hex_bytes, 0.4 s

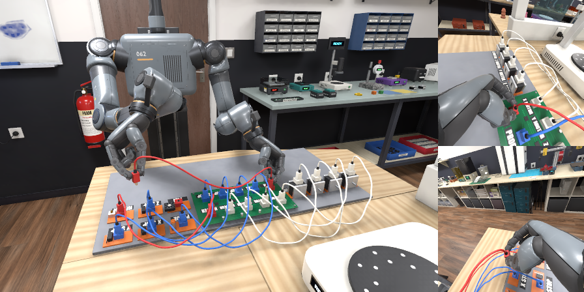R -185 268 468, 39 71 -58, -92 25 -31, 0, tips 13 36 123, 24 58 125, 6 45 63, -14 43 56. L 154 396 646, -12 71 -69, -94 -32 -16, 0, tips 12 -36 123, 24 -56 124, 6 -45 63, -14 -43 56. Base. Camera 444, 0 41 91, 100 1 0

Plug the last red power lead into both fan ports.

4A865A8288A57B1750FFF80080080080080080080080080080080080082E8177BA800800800FF979A9608818196D188E800800800800800800800800800
